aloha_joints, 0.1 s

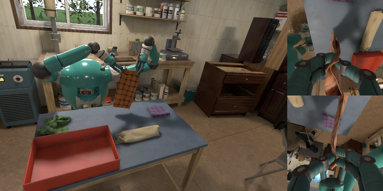R joints 141 39 -55 101 106 -62 -92, 362 203 333, 3 77 -64, -96 -16 -23, 0, tips 0 -9 144, 12 8 145, -12 8 145. L joints 91 107 -6 107 -45 111 49, 357 316 306, 14 -33 -93, 99 -3 16, 0, tips 0 5 143, 12 -7 145, -12 -7 145. Torso joints 321. Base. Camera 1330 -113 689, -79 40 -46, 40 91 11
[1.592, 1.860, -0.105, 1.869, -0.789, 1.944, 0.855, 0.00, 0.000, 0.005, 0.143, 0.012, -0.007, 0.145, -0.012, -0.007, 0.145, 2.466, 0.680, -0.960, 1.759, 1.849, -1.074, -1.597, 0.00, 0.000, -0.009, 0.144, 0.012, 0.008, 0.145, -0.012, 0.008, 0.145, 0.321, 0.000, 0.000, 0.000]

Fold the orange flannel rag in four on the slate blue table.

[1.595, 1.928, -0.095, 1.897, -0.827, 1.976, 0.837, 0.00, 0.000, -0.010, 0.134, 0.012, 0.006, 0.139, -0.012, 0.006, 0.139, 2.485, 0.670, -1.000, 1.825, 1.743, -0.993, -1.444, 0.00, 0.000, 0.009, 0.134, 0.012, -0.007, 0.138, -0.012, -0.006, 0.139, 0.321, 0.000, 0.000, 0.000]
